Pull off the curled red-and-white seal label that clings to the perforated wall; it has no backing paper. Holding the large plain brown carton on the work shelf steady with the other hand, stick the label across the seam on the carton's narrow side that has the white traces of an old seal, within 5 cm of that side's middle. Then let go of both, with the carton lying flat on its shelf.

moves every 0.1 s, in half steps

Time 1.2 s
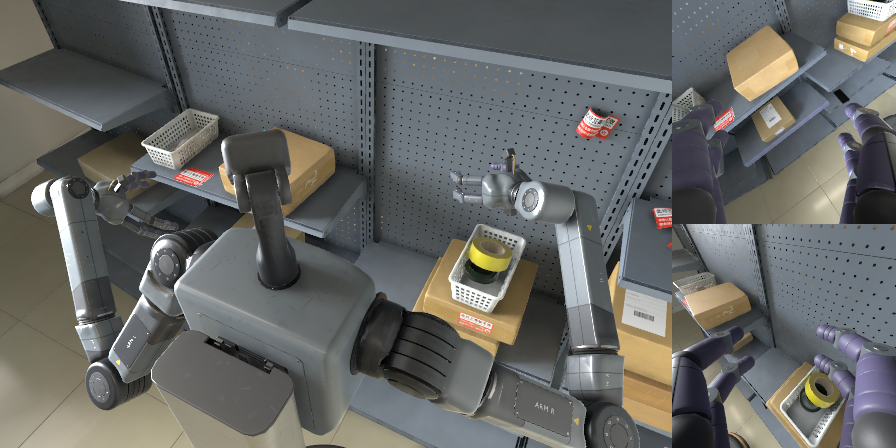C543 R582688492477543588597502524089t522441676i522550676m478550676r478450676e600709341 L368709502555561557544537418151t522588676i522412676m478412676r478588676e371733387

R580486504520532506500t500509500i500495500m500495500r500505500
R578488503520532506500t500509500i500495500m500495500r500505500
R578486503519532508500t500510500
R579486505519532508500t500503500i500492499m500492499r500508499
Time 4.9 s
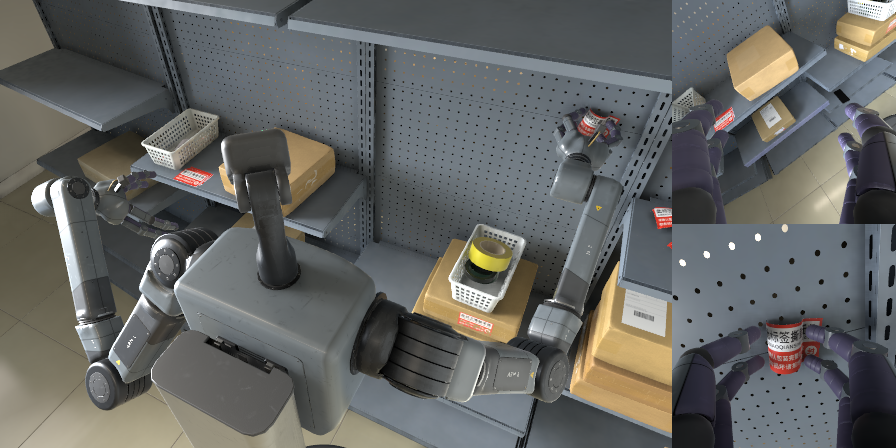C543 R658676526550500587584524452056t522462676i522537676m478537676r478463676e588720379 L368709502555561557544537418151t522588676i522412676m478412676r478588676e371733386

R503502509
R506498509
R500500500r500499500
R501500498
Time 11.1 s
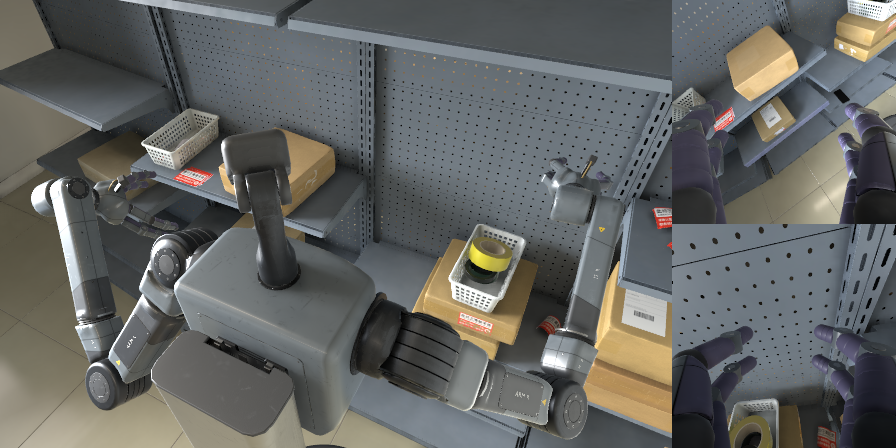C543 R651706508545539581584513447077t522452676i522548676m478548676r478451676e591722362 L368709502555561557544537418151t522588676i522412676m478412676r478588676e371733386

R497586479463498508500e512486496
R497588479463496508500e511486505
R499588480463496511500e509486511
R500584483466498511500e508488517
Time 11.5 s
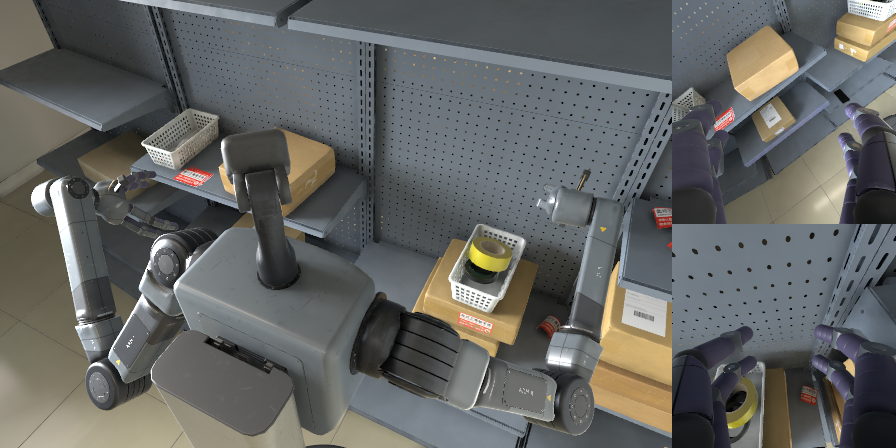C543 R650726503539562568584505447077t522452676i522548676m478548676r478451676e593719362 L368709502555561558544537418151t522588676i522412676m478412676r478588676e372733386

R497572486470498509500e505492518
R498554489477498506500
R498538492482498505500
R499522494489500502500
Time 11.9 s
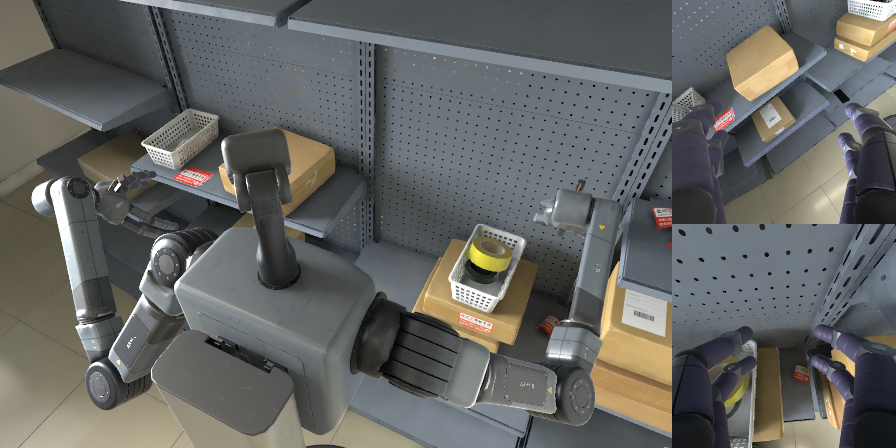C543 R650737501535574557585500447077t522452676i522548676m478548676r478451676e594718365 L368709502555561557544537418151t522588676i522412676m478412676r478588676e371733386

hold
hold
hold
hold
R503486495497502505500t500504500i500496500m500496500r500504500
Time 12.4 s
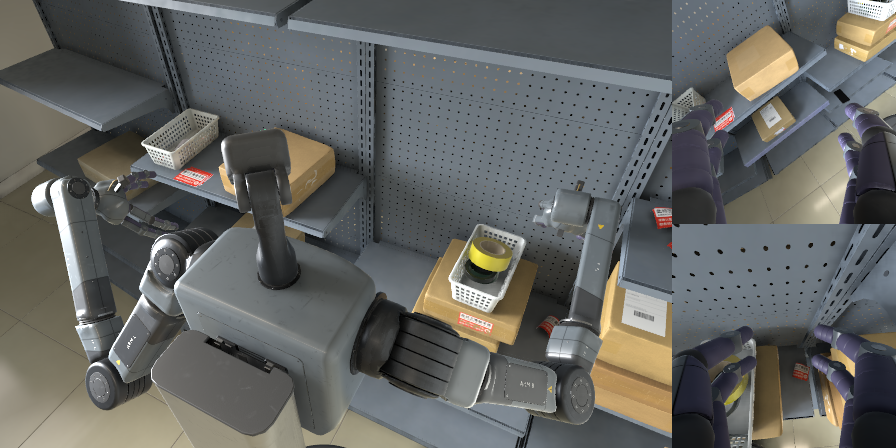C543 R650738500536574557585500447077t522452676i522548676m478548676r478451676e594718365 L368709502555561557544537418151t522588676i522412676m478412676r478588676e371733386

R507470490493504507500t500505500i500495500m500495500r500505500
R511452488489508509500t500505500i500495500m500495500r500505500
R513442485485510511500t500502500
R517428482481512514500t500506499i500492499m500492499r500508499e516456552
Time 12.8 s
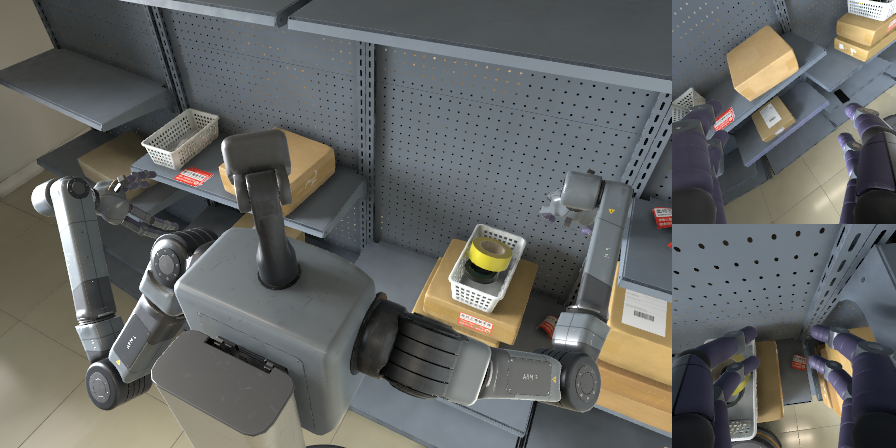C543 R652729497533581549582501443068t522457676i522543676m478544676r478456676e597712371 L368709502555561558544537418151t522588676i522412676m478412676r478588676e371733386

R518424481480514515500t500502500i500497500m500498500r500502500e514448561
R517420482479514517500t500499500i500501500m500501500e518434558
R516422480479514517500e524418546
R515430481481512514500i500502500m500502500e525414534
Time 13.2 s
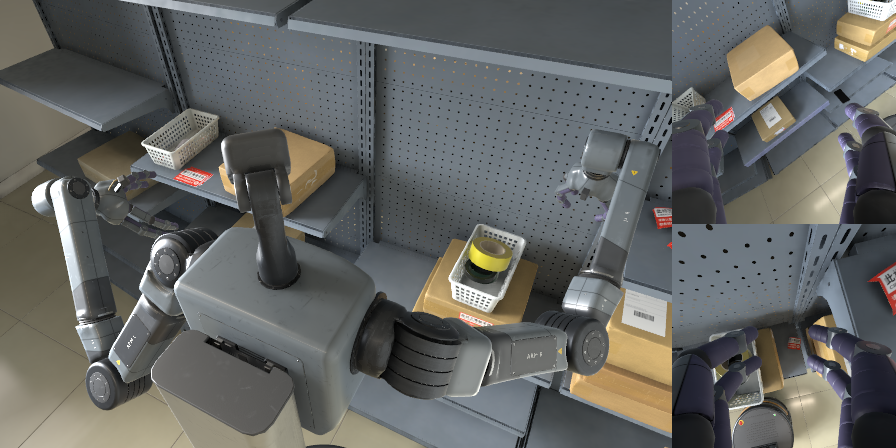C543 R655712493526591532575502434065t522458676i522542676m478542676r478459676e602698382 L368709503555561558544537418151t522588676i522412676m478412676r478588676e372733386

R514440483485510511500r500499500e520422524
R511458488489508509500e513440521
R507472493492506504500e505462513
R502488497496502502500e503482507
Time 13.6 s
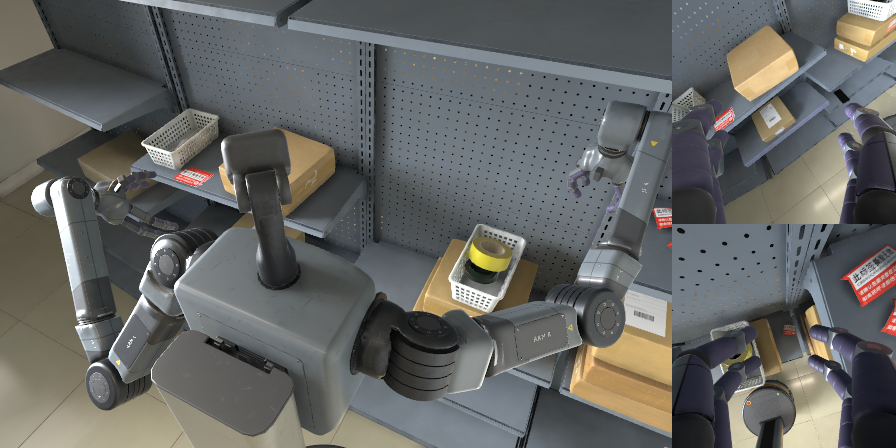C543 R658702489522595522571500429066t522457676i522542676m478542676r478458676e605684386 L368709502555561558544537418151t522588676i522412676m478412676r478588676e371733386

R501496498
hold
hold
hold
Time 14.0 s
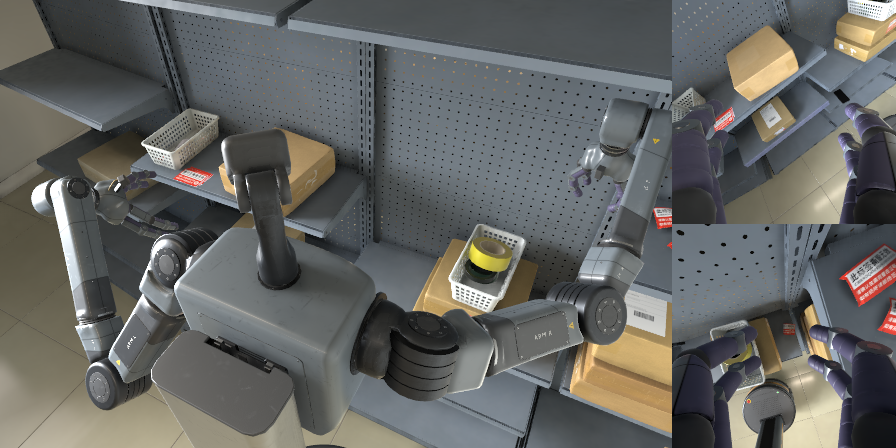C543 R658702489521595522571501429066t522457676i522542676m478542676r478458676e605684386 L368709502555561557544537418151t522588676i522412676m478412676r478588676e371733387

R500504500 L500504500
R500510500e500508500 L500510500e500508500
R500516500e499516502 L500516500e500516500
R500522500e499522502 L500522500e499524502
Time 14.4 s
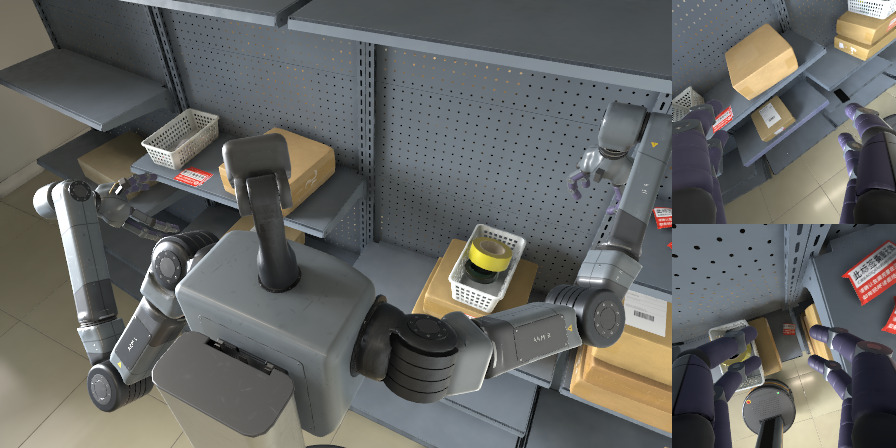C543 R658704489521595522571501429066t522457676i522542676m478542676r478458676e605686386 L368711502555561557544537418151t522588676i522412676m478412676r478588676e372735386

R500528500e499528502 L500526500e499530502
R500534500e499534502 L500534500e499536502
R500538500e500538500 L500540500e500538500
R500544500e500540500 L500544500e502540497
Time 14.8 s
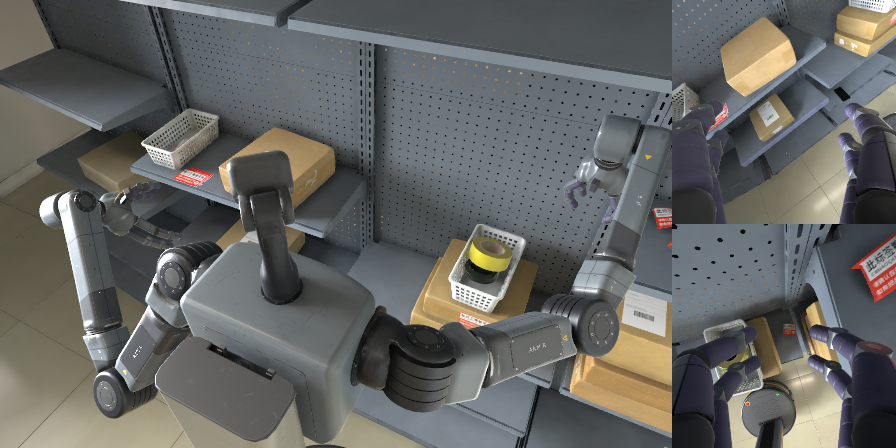C543 R658713489521595522571501429066t522457676i522542676m478542676r478458676e605693386 L368720502555561557544537418151t522588676i522412676m478412676r478588676e372742386

R500550500e499544497 L500550500e505542496
R500548500e501544498 L500548500e504542498
R500540500e500540500 L500540500e500540500
R500536500e500538500 L500536500e497538501
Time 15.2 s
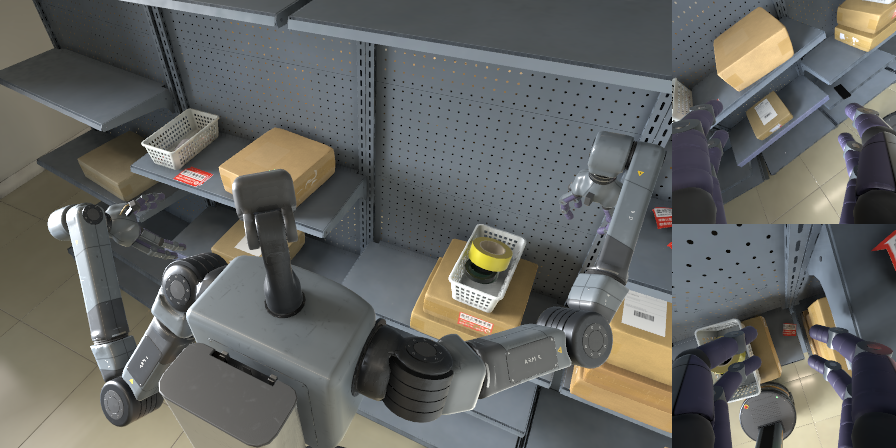C543 R658723489521595522571501429066t522457676i522542676m478542676r478458676e605703386 L368730503555561558544537418151t522588676i522412676m478412676r478588676e372751386

R500540500e500540500 L500540500e500540500
R500538500e500540500 L500538500e500540500
R500538500e500538500 L501538498e500540500
R500540500e500540500 L501540498e500540500
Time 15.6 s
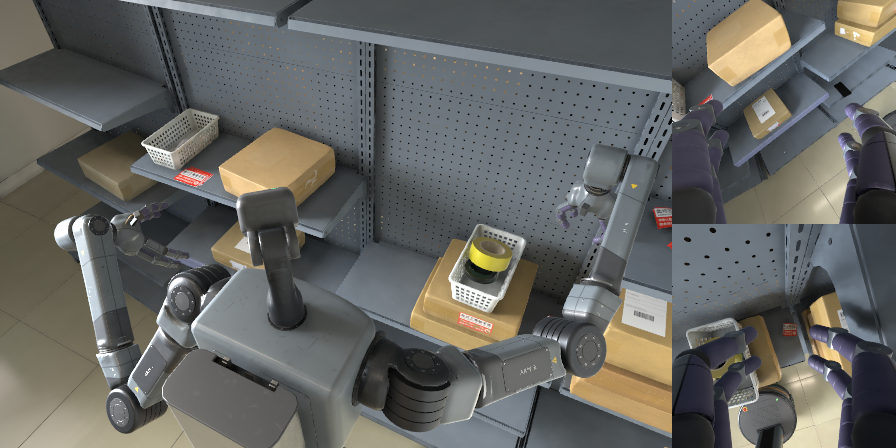C543 R658732489521595522571501429066t522457676i522542676m478542676r478458676e605711386 L368739502555561557544537418151t522588676i522412676m478412676r478588676e372760386

R498540499e500540500 L498540499e500540500
R498536499e500538500 L500538500e499538502
R500540500e500540500 L500540500e500540500
R500540500e499540502 L500540500e500540500
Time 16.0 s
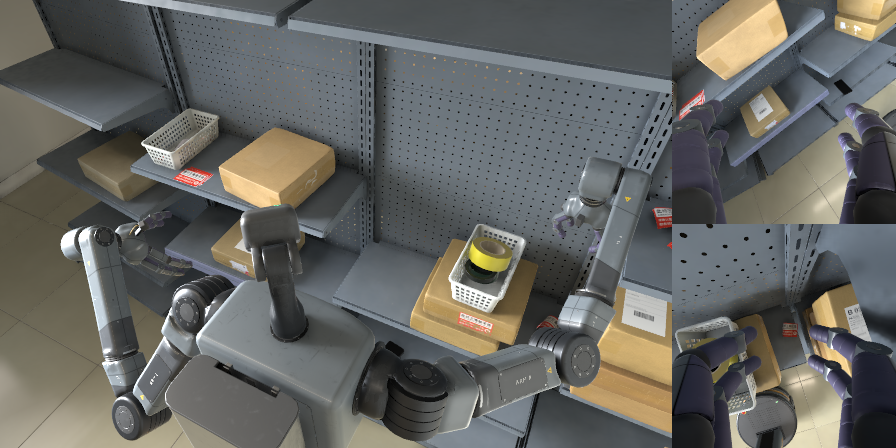C543 R658741489521595522571500429066t522457676i522542676m478542676r478458676e605720386 L368748502555561557544537418151t522588676i522412676m478412676r478588676e372769386

R500540500e500540500 L500538500e500540500
R500538500e500538500 L500538500e499538502
R501538498e500538500 L500538500e498538499
R500536500e500538500 L500538500e498538499
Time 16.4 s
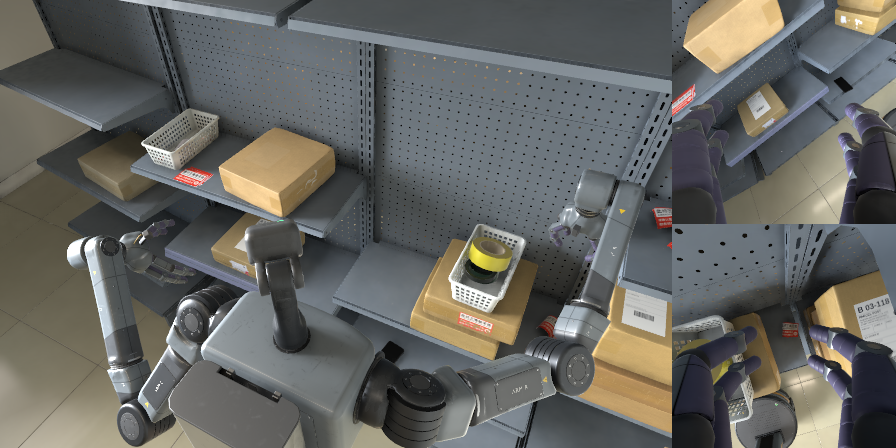C543 R658749489521595522571501429066t522457676i522542676m478542676r478458676e605729386 L368756502555561557544537418151t522588676i522412676m478412676r478588676e372778386

R500538500e499538502 L500538500e499540502
R500542500e500542500 L500542500e502542501
R500542500e500542500 L500542500e500542500
R500540500e500540500 L500540500e498540499
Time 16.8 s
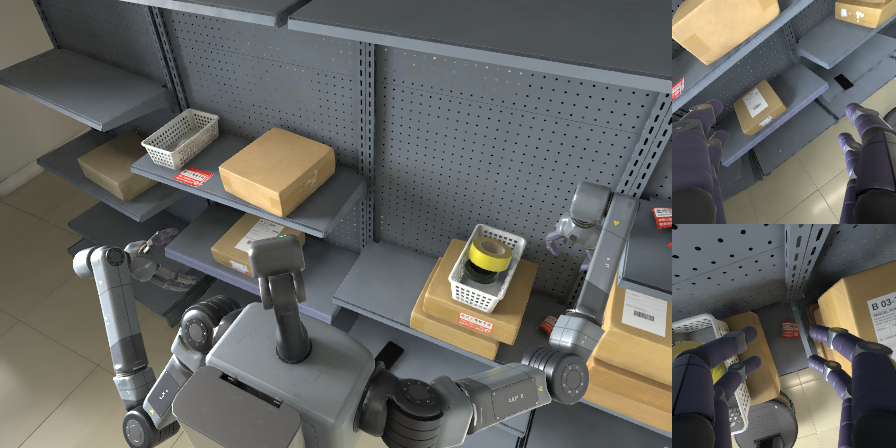C543 R658758489521595522571501429066t522457676i522542676m478542676r478458676e605738386 L368765503555561557544537418151t522588676i522412676m478412676r478588676e372787386

R500540500e500540500 L498540499e500540500
R500540500e500540500 L498540499e500540500
R500540500e500540500 L500538500e500540500
R500538500e500538500 L500536500e499540502
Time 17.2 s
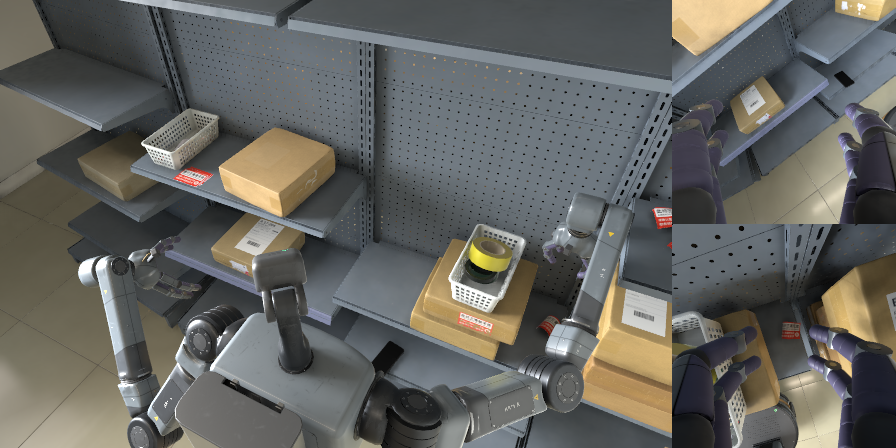C543 R658767489521595522571501429066t522457676i522542676m478542676r478458676e605747386 L368774502555561558544537418151t522588676i522412676m478412676r478588676e372796386

R498540499e500540500 L500540500e500540500
R499540497e500542500 L500542500e501540498
R500538500e500540500 L500540500e500540500
R500538500e499538502 L500538500e500540500
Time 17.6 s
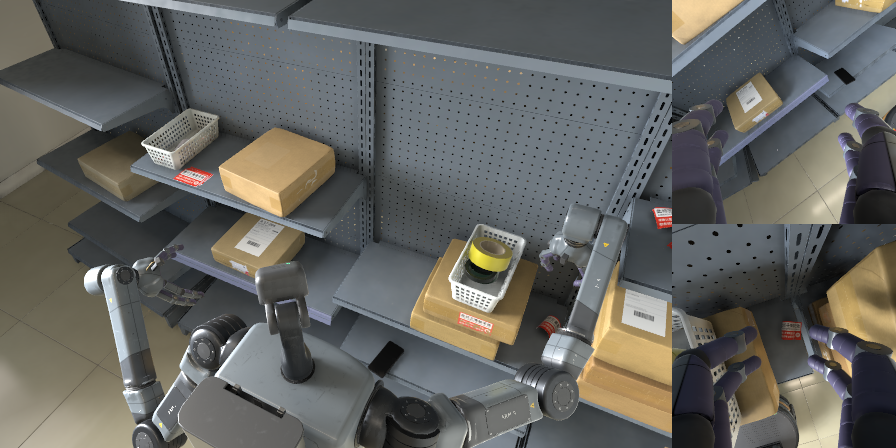C543 R658776489521595522571501429066t522457676i522542676m478542676r478458676e605756386 L368783502555561558544537418151t522588676i522412676m478412676r478588676e372805386

R500538500e500538500 L500538500e500538500
R500538500e500538500 L500538500e500538500
R500538500e500538500 L500538500e500538500
R500536500e500536500 L500536500e500538500
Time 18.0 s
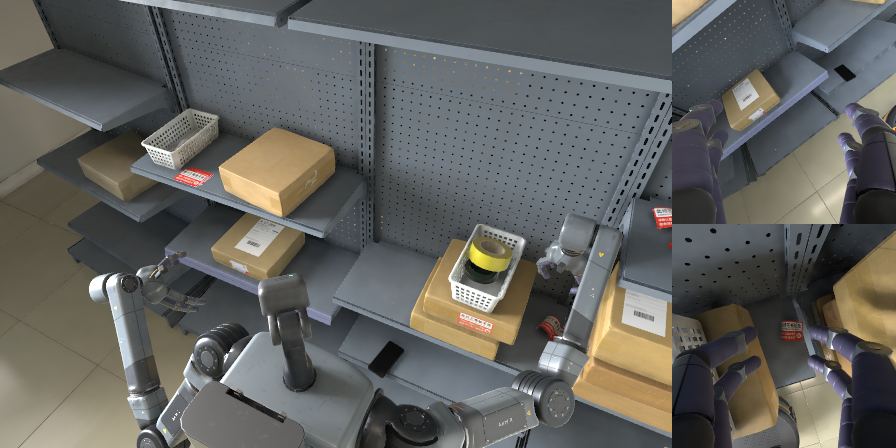C543 R658784489521595522571501429066t522457676i522542676m478542676r478458676e605764386 L368791503555561558544537418151t522588676i522412676m478412676r478588676e372813386

R500536500e500536500 L500536500e500538500
R500536500e500538500 L500536500e498538499
R500540500e500540500 L500540500e500540500
R500540500e500540500 L500540500e500540500
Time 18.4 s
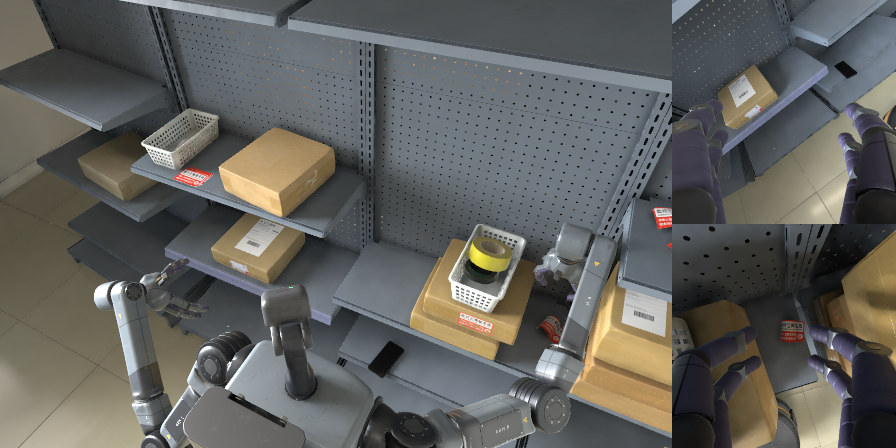C543 R658793489521595522571501429066t522457676i522542676m478542676r478458676e605773386 L368800503555561558544537418151t522588676i522412676m478412676r478588676e372822386

R500540500e500540500 L500538500e500540500
R500534500e499538502 L501534498e497538501
R500528500e499534504 L501530498e495538504
R500522500e501528503 L500524500e495530504
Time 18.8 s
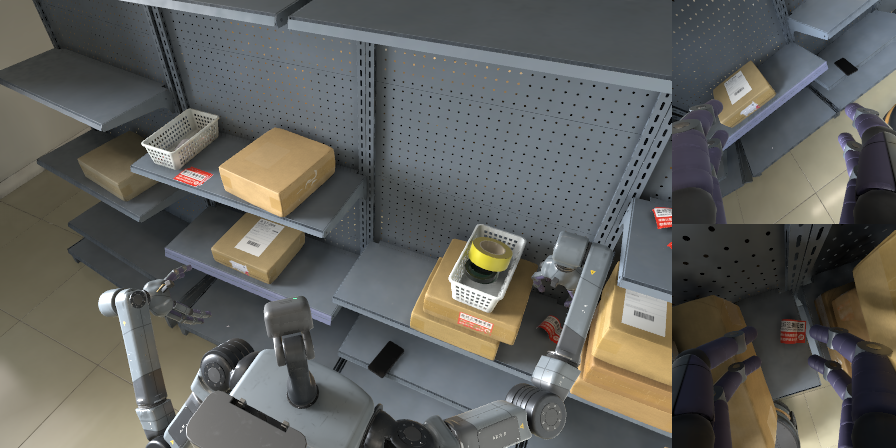C543 R658800489521595522571501429066t522457676i522542676m478542676r478458676e605781386 L368807502555561557544537418151t522588676i522412676m478412676r478588676e372830386

R500516500e500518500 L500516500e496518502
R500508500e500508500 L498508499e500508500
L498504499
hold
R500502500
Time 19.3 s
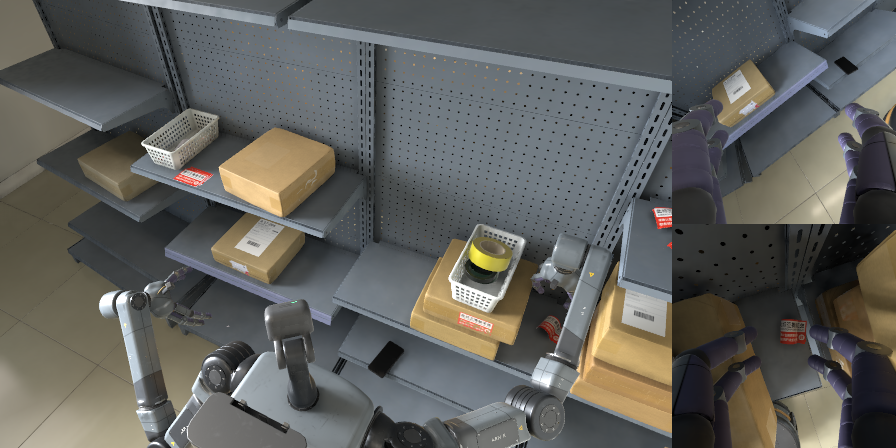C543 R658801489521595522571501429066t522457676i522542676m478542676r478458676e605783386 L368809502555561557544537418151t522588676i522412676m478412676r478588676e372833386

hold
hold
R507516500496502502500t500501500i500499500m500499500r500501500
R514532500493506507500t500504499i500494499m500494499r500506499e500482510
R522550503489508512500t500502500i500499500m500498500r500501500
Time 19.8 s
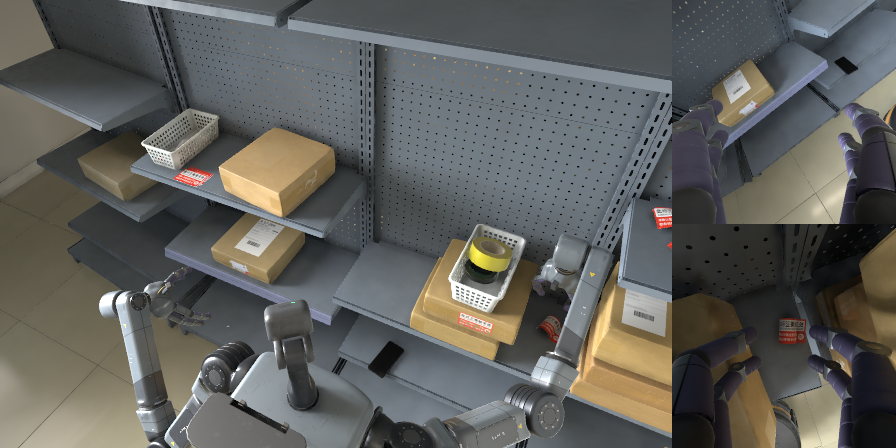C543 R659805489519596519569500428063t522459676i522541676m478541675r478459676e605782387 L368809502555561558544537418151t522588676i522412676m478412676r478588676e372833386

R528562502487510513500t500503500i500495500m500496500r500504500
R519572504487508513500t500499501i500502501m500502501r500498501
R512574503489504512500
R506576502490502510500r500498500 L500500500
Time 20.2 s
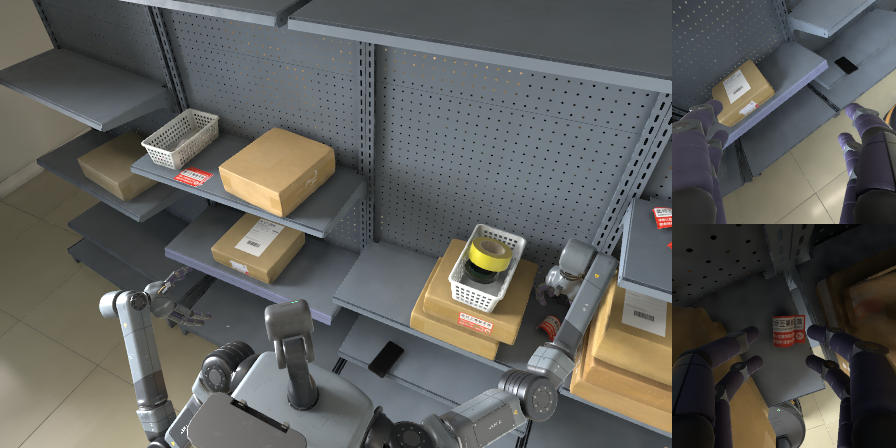C543 R663820490509599509565500424061t522460676i522540676m478540676r478460676e602778396 L368809502555561557544537418151t522588676i522412676m478412676r478588676e372833386

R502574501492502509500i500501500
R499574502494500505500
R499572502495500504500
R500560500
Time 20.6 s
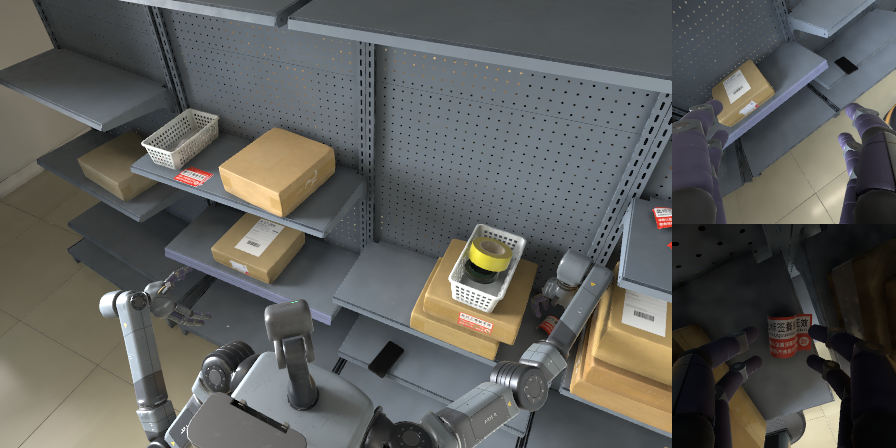C543 R663837489504600503565500424062t522459676i522540676m478541676r478460676e598778402 L368809502555561557544537418151t522588676i522412676m478412676r478588676e371833386

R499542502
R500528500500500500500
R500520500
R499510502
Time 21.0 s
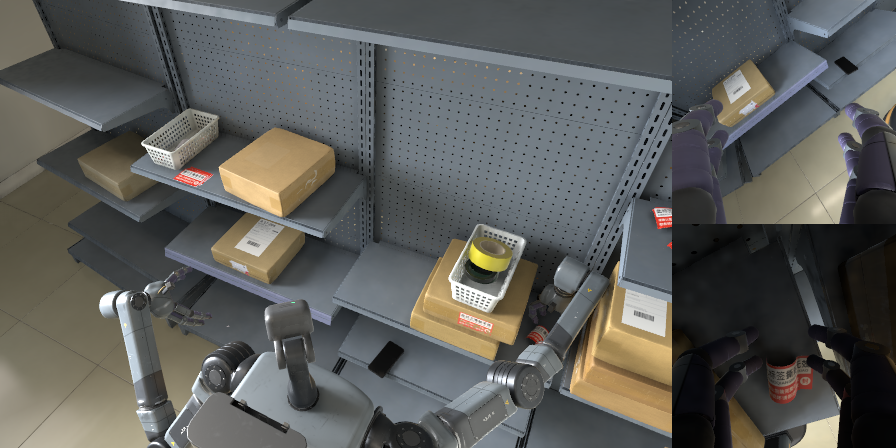C543 R663844490503600502565500424062t522459676i522540676m478541676r478460676e597780403 L368809502555561557544537418151t522588676i522412676m478412676r478588676e371833386

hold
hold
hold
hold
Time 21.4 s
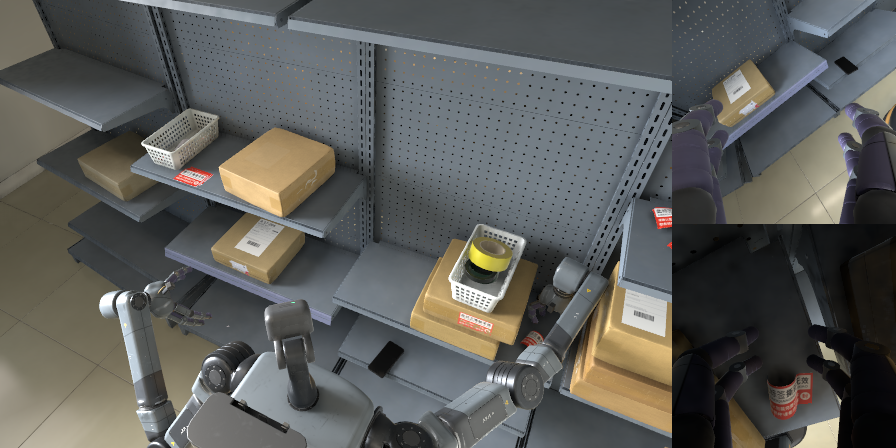C543 R663844490503600503565500424062t522459676i522540676m478541676r478460676e597780402 L368809502555561557544537418151t522588676i522412676m478412676r478588676e371833386

R499502497t500495500i500505500m500505500r500495500
R497502493499498502500t500487500i500513500m500513500r500487500
R495504487t500480500i500521500m500521500r500479500
R494506484498498503500t500476500i500525500m500525500r500475500
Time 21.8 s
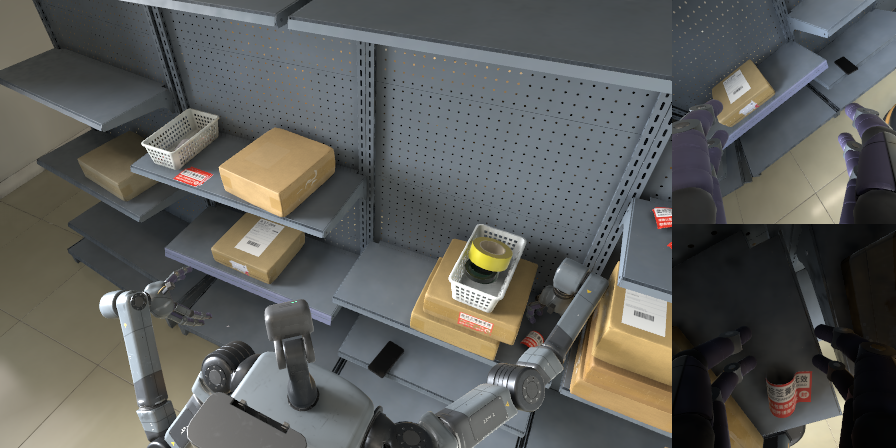C543 R662845488503600502565500424087t522446676i522552677m478552676r478448676e598782401 L368809502555561557544537418151t522588676i522412676m478412676r478588676e371833386

R491508482t500482500i500520500m500520500r500480500
R490506483498500503500i500511499m500511499
R490506479498500503500
R489502480
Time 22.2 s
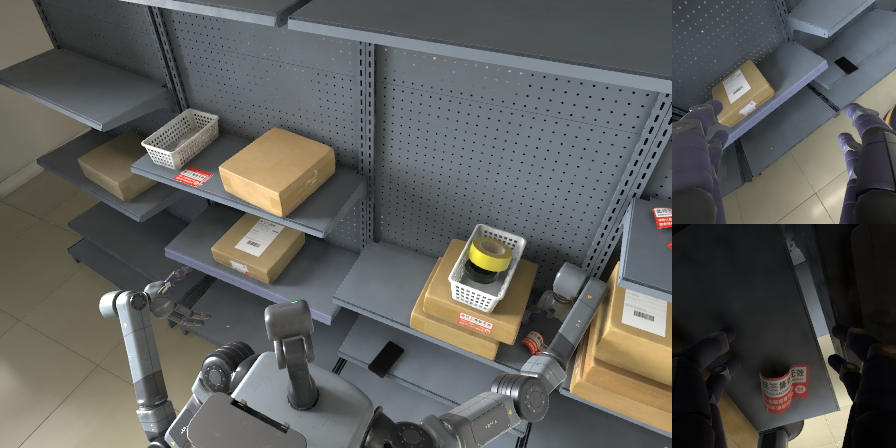C543 R660846484501600501566500425123t522429677i522571676m478571676r478428676e600786396 L368809502555561557544537418151t522588676i522412676m478412676r478588676e371833386

R489504478499498502500i500501500
R489502480e505522475
R489500480e504524473
R487500479
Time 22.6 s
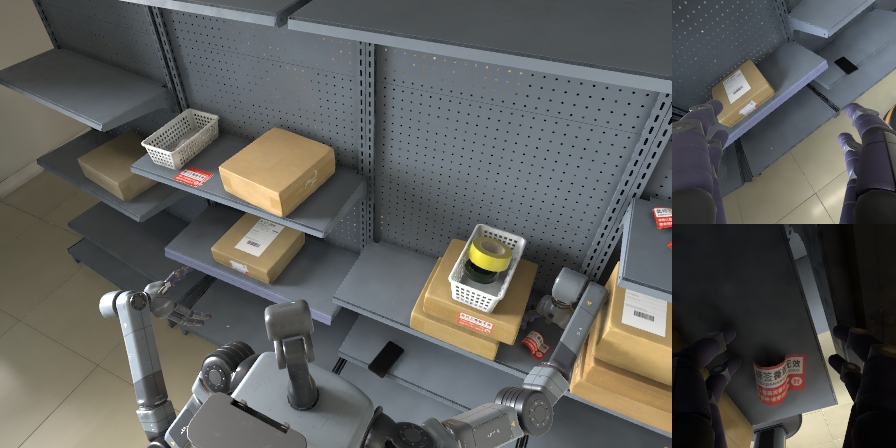C543 R657847480500600500567500426124t522429676i522572676m478572676r478428676e601791390 L368809502555561557544537418151t522588676i522412676m478412676r478588676e371833387

R489502478
R490500479
R489500480
R490502479
